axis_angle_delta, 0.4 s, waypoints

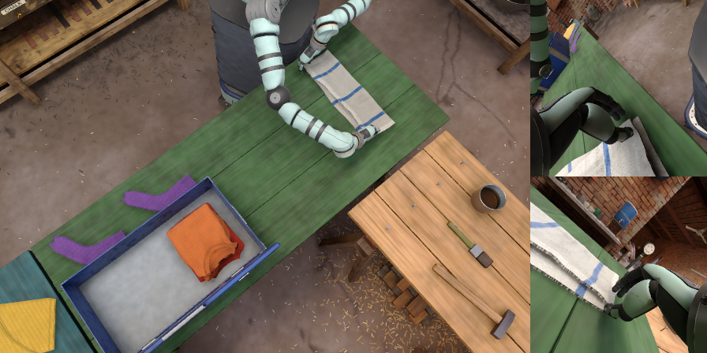R 628 -362 30, 16 36 -92, 52 76 39, 22, tips 13 22 104, 17 57 105, 3 57 105. L 280 -196 32, 6 14 -99, 33 93 16, 23, tips 13 -22 104, 17 -57 105, 3 -57 105. Base. Camera 550 -1129 1470, -13 28 -95, 88 47 2

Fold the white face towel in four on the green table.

right position: -0.8 -2.2 -0.1; rotation: -0.89 0.44 -0.09 8.5; gripper: 2.2; thumb: 0.0 0.0 0.0; index: 0.0 0.1 0.0; middle: 0.0 0.0 0.0
left position: -1.1 -2.1 0.2; rotation: -0.91 0.41 0.11 4.5; gripper: 2.3; thumb: 0.0 0.1 0.0; index: 0.1 -0.1 0.0; middle: 0.0 0.0 0.0
base: 0.0 0.0 0.0
